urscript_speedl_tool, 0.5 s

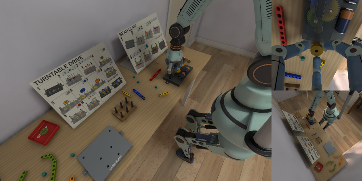R 191 538 618, 0 100 0, 51 0 -86, 33, tips 0 -24 147, 21 12 146, -21 12 146. Base. Camera 1355, -5 76 65, 100 6 0

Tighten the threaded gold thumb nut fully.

speedl(in_tool([0.000, 0.000, 0.000, 0.00, 0.00, 0.08]), a=5)
rq_move(246)
set_thumb([0.000, 0.046, -0.019])
set_index([-0.054, -0.031, -0.027])
set_middle([0.053, -0.031, -0.026])
set_base([0.000, 0.000, 0.000])
